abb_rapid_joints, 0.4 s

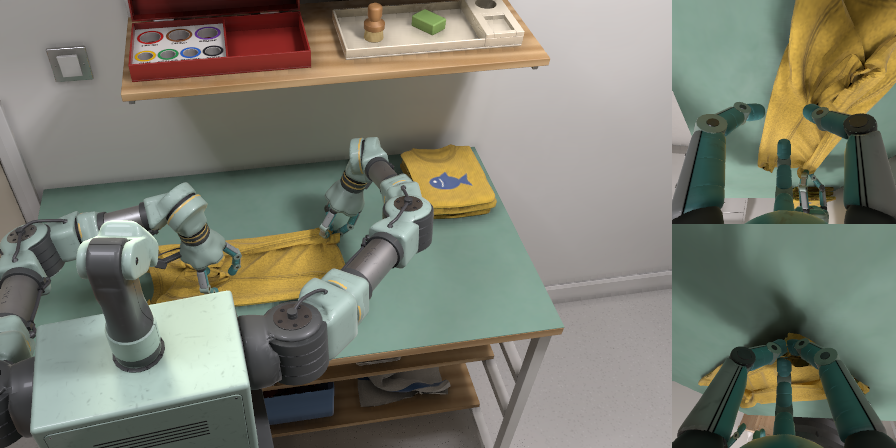R joints 79 51 -90 57 -99 91 -35, 574 -408 814, 3 33 -94, -98 -16 -9, 2, tips 0 -3 146, 5 6 147, -13 8 143. L joints 78 2 -81 97 -141 108 97, 440 -124 875, 9 -18 -98, 78 63 -5, 50, tips 0 33 146, 29 -16 146, -28 -16 146. Torso joints 314. Base. Camera -563 -117 1993, 69 -19 -70, -25 -97 1
T_ROB_R: MoveAbsJ [79.3,51.4,-89.7,57.4,-98.7,90.9,-35.2], vmax, fine, tool0;
T_ROB_R: g_MoveTo 1.8;
T_ROB_R: Set_thumb [0.0,-3.4,145.8];
T_ROB_R: Set_index [4.5,6.3,147.2];
T_ROB_R: Set_middle [-13.3,8.0,143.0];
T_ROB_L: MoveAbsJ [78.5,1.7,-81.4,96.5,-141.1,108.2,97.2], vmax, fine, tool0;
T_ROB_L: g_MoveTo 49.7;
T_ROB_L: Set_thumb [0.0,33.0,146.3];
T_ROB_L: Set_index [28.6,-16.4,146.3];
T_ROB_L: Set_middle [-28.2,-16.2,146.3];
Set_torso [313.8];
Set_base [0.0,0.0,0.0];

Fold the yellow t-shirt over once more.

T_ROB_R: MoveAbsJ [78.3,51.7,-88.0,54.1,-94.9,92.4,-40.2], vmax, fine, tool0;
T_ROB_R: g_MoveTo 24.8;
T_ROB_R: Set_thumb [0.0,20.7,128.3];
T_ROB_R: Set_index [-26.2,-15.5,117.8];
T_ROB_R: Set_middle [9.3,-5.2,126.7];
T_ROB_L: g_MoveTo 49.8;
T_ROB_L: Set_thumb [0.0,33.1,146.3];
T_ROB_L: Set_index [28.7,-16.6,146.3];
T_ROB_L: Set_middle [-28.4,-16.1,146.2];
